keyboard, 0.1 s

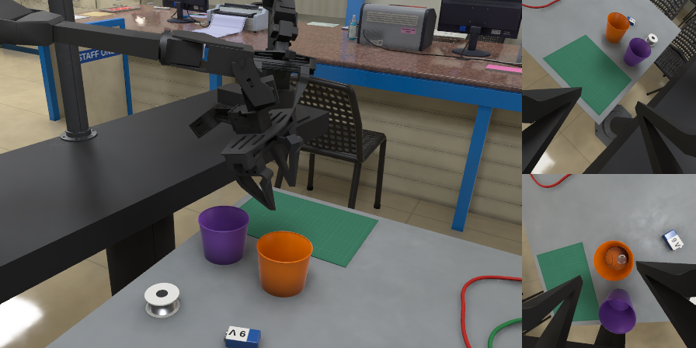R 36 338 658, 28 96 0, -47 14 -87, 66. L 43 305 998, -5 78 -62, -100 -9 -3, 66. Camera 513, 1 43 90, 100 -3 0

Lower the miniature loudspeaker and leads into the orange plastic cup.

R> a2 r5 l1
